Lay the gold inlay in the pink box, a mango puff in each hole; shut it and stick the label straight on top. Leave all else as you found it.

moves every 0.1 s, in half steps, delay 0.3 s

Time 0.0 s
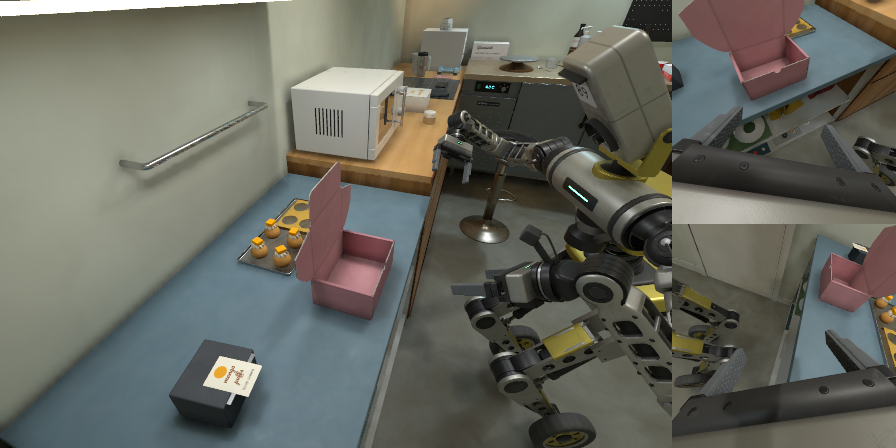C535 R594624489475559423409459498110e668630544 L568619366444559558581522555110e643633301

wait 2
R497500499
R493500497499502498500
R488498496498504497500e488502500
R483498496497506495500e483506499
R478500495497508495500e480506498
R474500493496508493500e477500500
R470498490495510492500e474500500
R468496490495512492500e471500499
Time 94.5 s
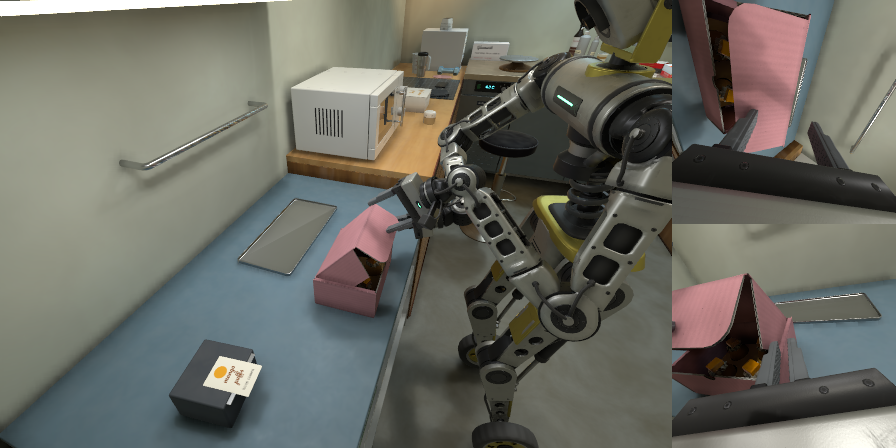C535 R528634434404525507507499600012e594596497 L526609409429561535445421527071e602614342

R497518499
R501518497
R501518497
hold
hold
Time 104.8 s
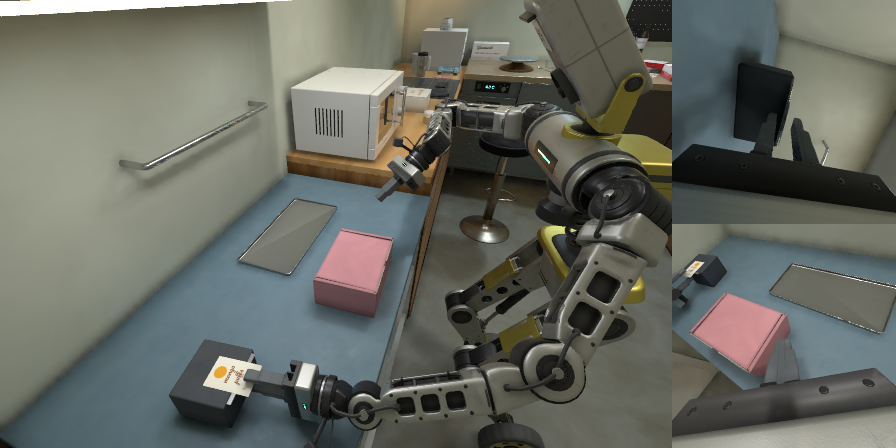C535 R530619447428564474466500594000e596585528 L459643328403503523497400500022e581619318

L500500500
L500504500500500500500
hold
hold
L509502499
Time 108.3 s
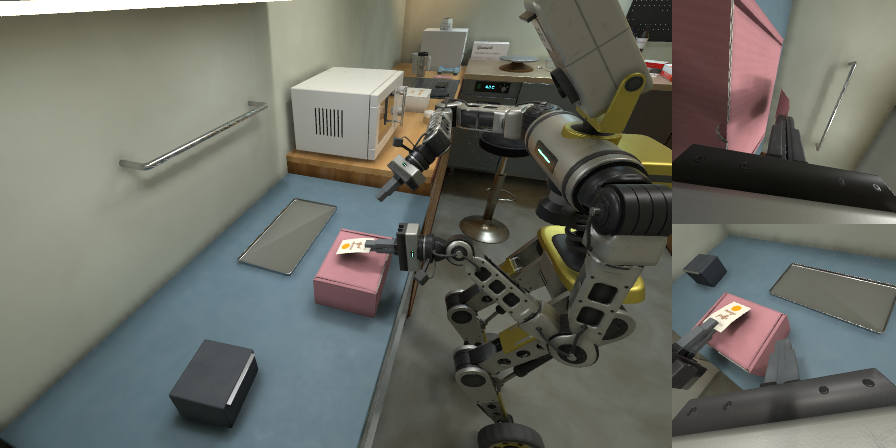C535 R530619447428564474466500594000e596585528 L519628406406518531483402506000e623649351

R491502489 L500502500
R480504475501500497500 L500506500
R462508453503500493500 L500512500
R445510435502500492500 L502516499500498500500
R438514423502500492500 L503518498
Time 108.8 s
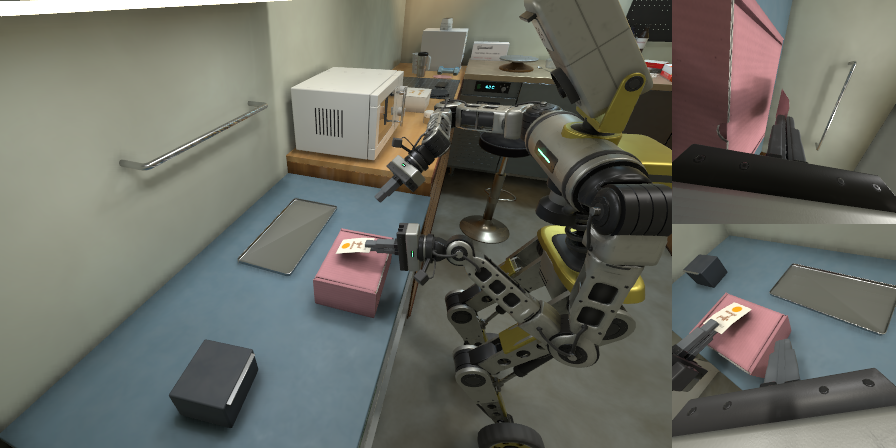C535 R529620446428565474466500594000e595585528 L519628406406518531483402506000e623649351

R436516420503500493500 L503520498
R439524418502500496500 L502520499
R445532419501500497500 L503522501
R452538426 L503520501
R461538437 L502516499
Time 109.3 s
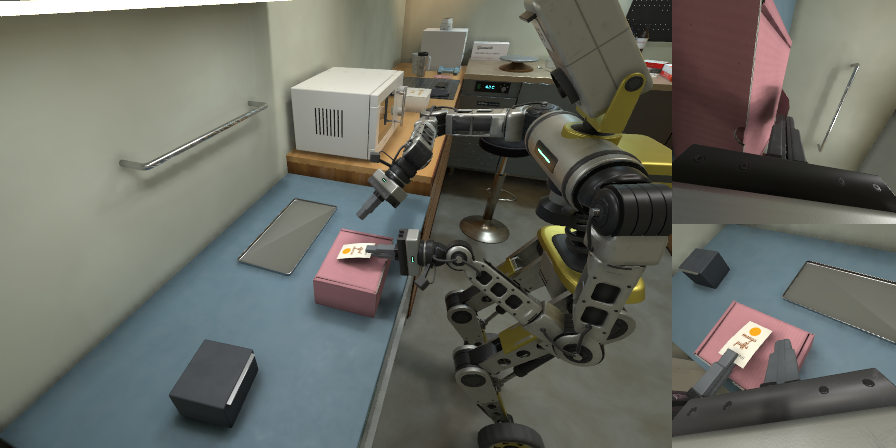C535 R512624425433570476466500594000e577586505 L519633406406518530483402505000e627649352

R475534459 L502508499
R486528478
R492526491
R496528493 L500502500
R497524495
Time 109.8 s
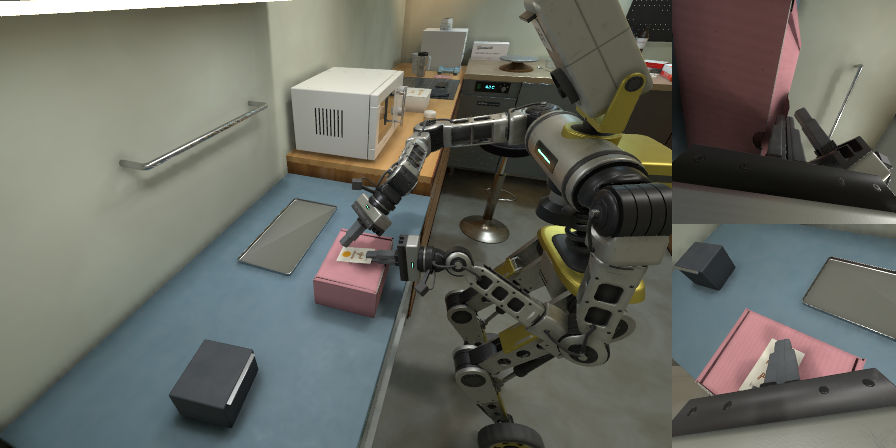C535 R504633411433571476466500594000e572590490 L520637406406518530483402505000e629649352

R499518498
R500510500
R501510502
hold
hold
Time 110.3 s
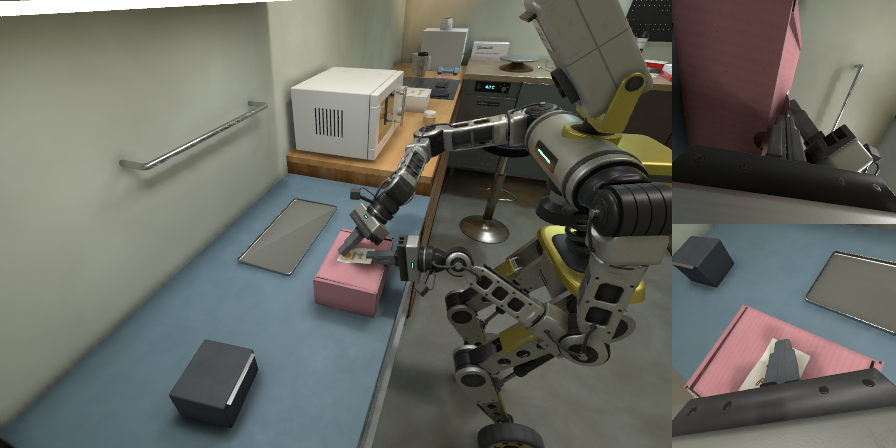C535 R503638410433570476466500594000e572593488 L520637406406518530483402505000e629649352

L500496500500498500512
L503492501
L503494501
L503494501
hold
L502498499
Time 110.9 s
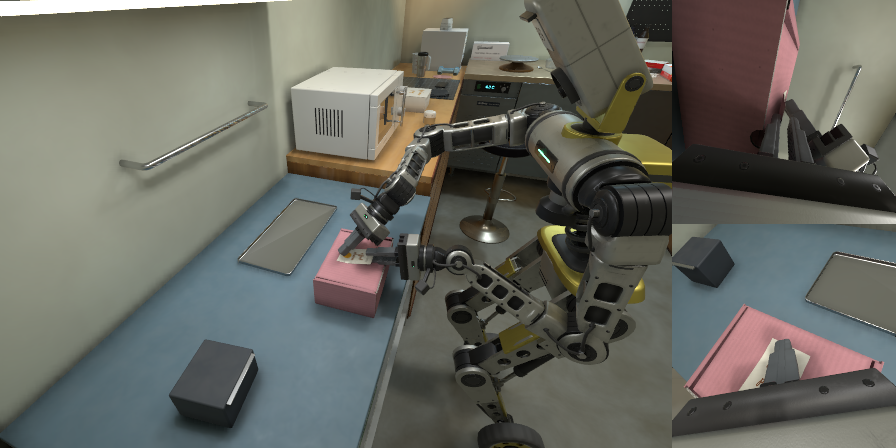C535 R503638410433570476466500594000e572593488 L520636406406518529483402505012e629649353

L510498496
L522498491
L538498486
L550496483501502502500
L554498481
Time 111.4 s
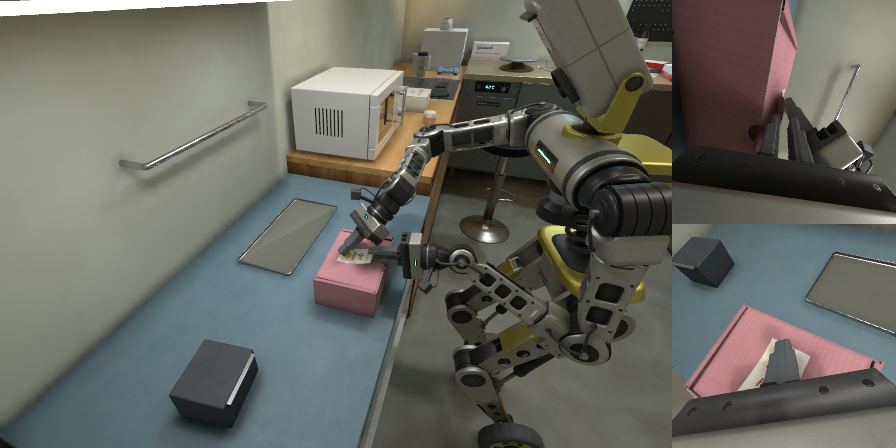C535 R503638410433570476466500594000e572593488 L522635405406518529483402505012e630649352

L549504481500502500500
L532526487
L513546494
L496548500
L488540503
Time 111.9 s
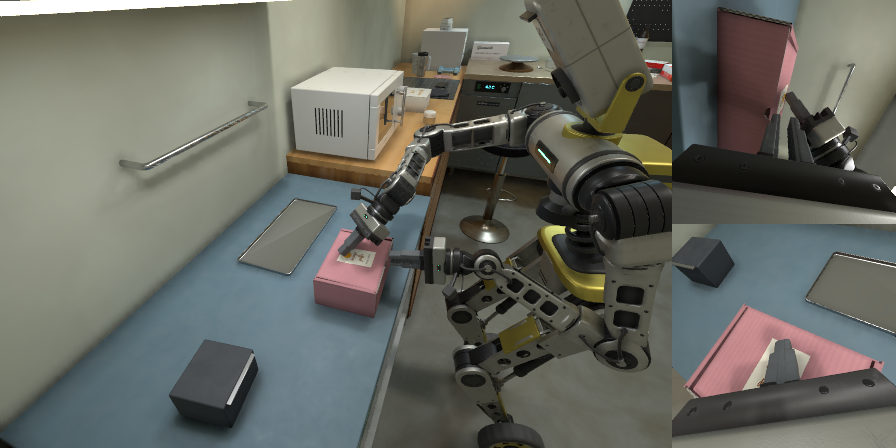C535 R503638410433570476466500594000e572593488 L535635401406517531484401505012e643646346

R511510498 L484526505
R523510495 L484516505
R536510489 L490508504
R541510486
R544510484
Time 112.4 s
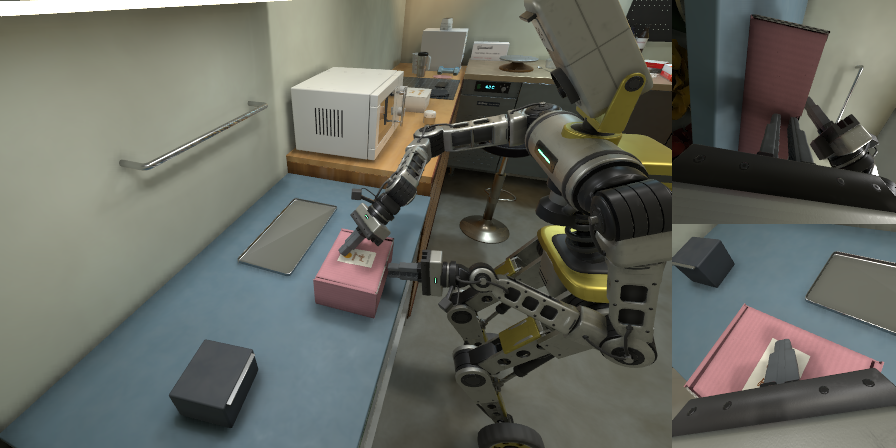C535 R504638410432570476466500594000e572593488 L533645401406517531484401505012e647645348

R544510484
R543508485
R543508485
R538508486
R535508488
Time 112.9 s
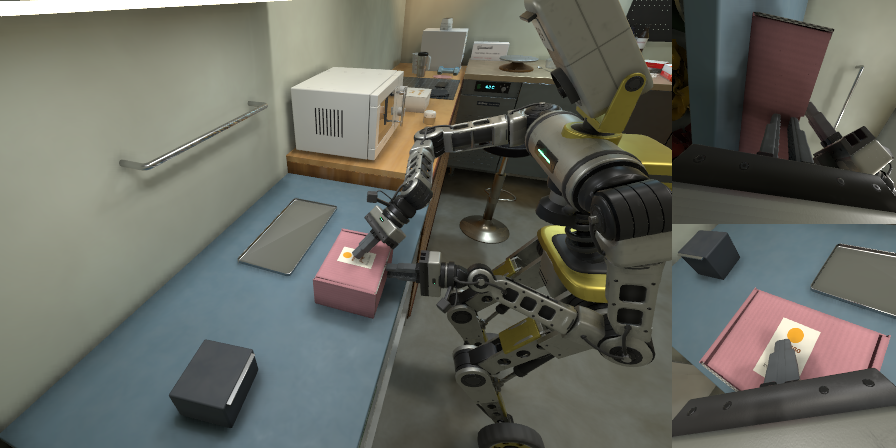C535 R513638407432569476467500594000e572595488 L533646402406517531484401505012e646645349

R524508492
hold
R506506499
hold
R504504500
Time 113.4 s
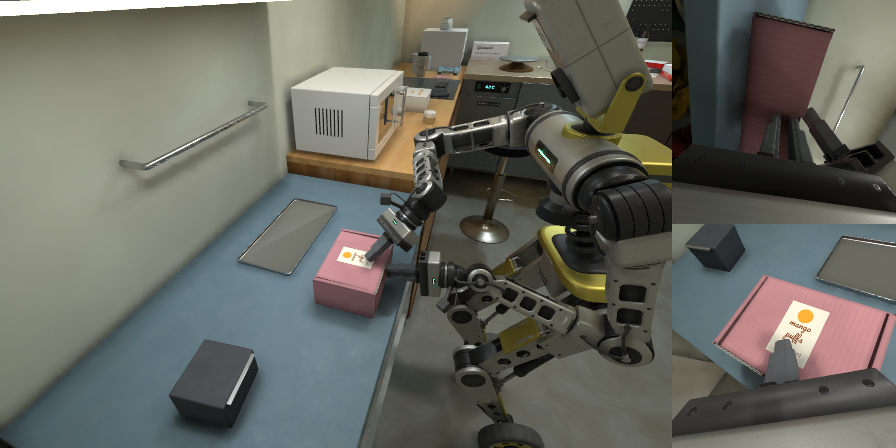C535 R520638404432570476467500594000e573596488 L532646402406517531484401505012e646645349

R503494498501500497500 L507496496500502500500
R504476500501500497526 L516490492499502498518
R509450506 L530472488e525488484
R514436515500500500534 L541456486500500500526e532486483
R514444515 L535456488e526486481
R510464508 L524468492e515492486
R505484504 L510484496e506496494
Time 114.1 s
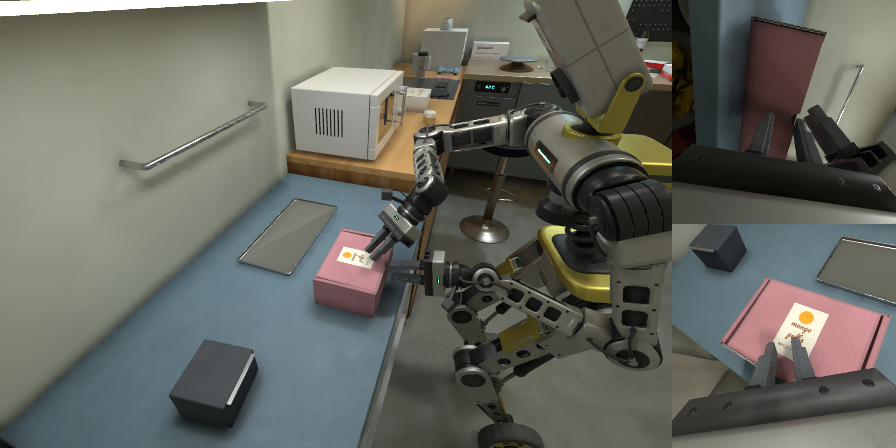C535 R522631405433571476467500594039e572591490 L537642400407518531483402506040e650643345

Le502498499
R500498500 L500500500
R500500500 L500500500
hold
hold
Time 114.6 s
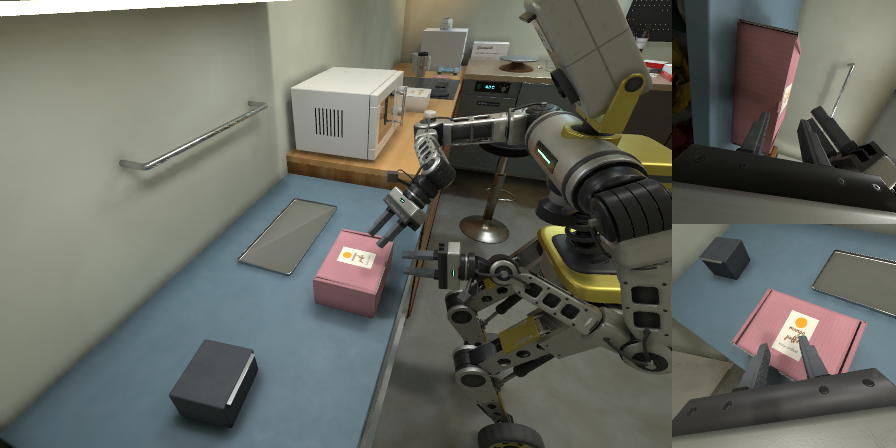C535 R524624407433570476466500594041e572589491 L541636398407517531484402506040e652642343

hold
hold
hold
hold
hold
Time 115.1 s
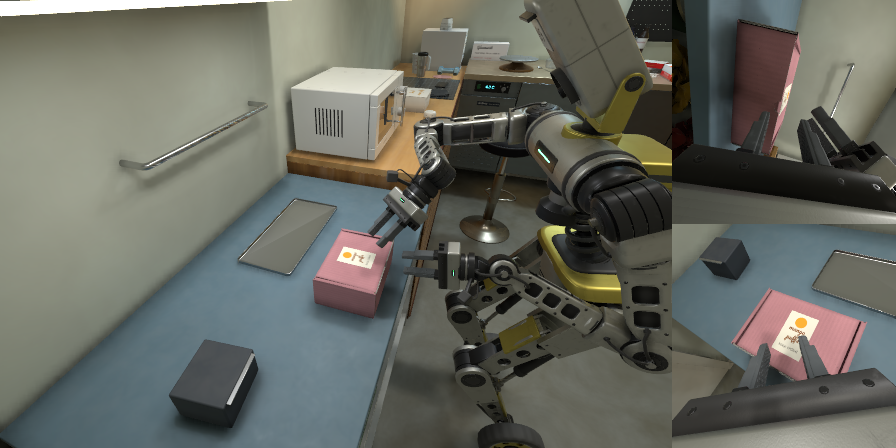C535 R524624407433570476467500594041e572589491 L541636398407517531484402506040e652642343

hold
hold
hold
hold
hold
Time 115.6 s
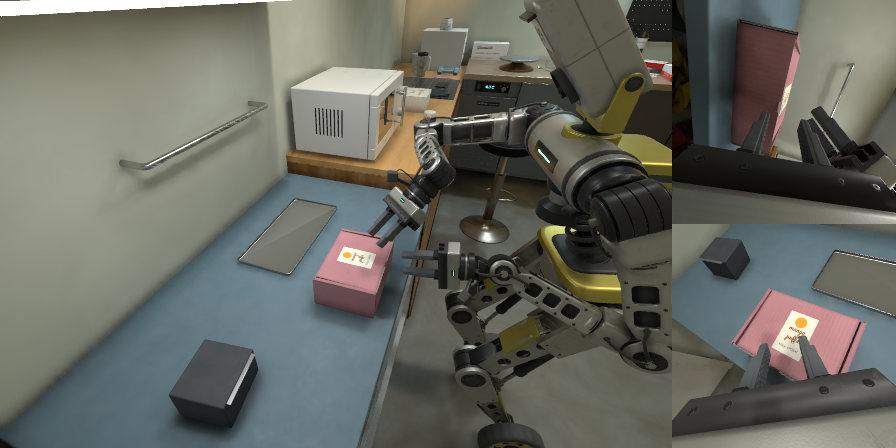C535 R524624407433570476467500594041e572589491 L541636398407517531484401506040e652642343

done
